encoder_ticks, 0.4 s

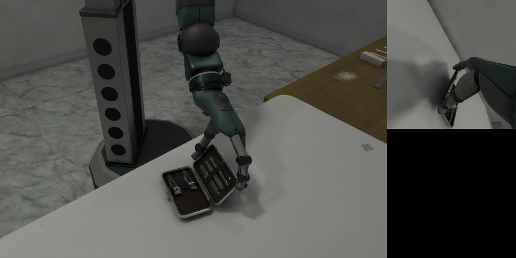R joints 71 85 62 -18 -26, 292 -682 35, -16 -34 -93, 62 -76 17, 96, tips 7 -6 124, 22 114 121, 5 122 117. Torso joints 807. Camera 275 -1113 451, -5 79 -61, 100 8 3
2857,3016,2759,1841,1757,96,7,-6,124,22,114,121,5,122,117,807

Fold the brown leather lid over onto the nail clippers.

2862,3016,2749,1853,1822,94,7,-2,125,22,114,121,5,119,118,807
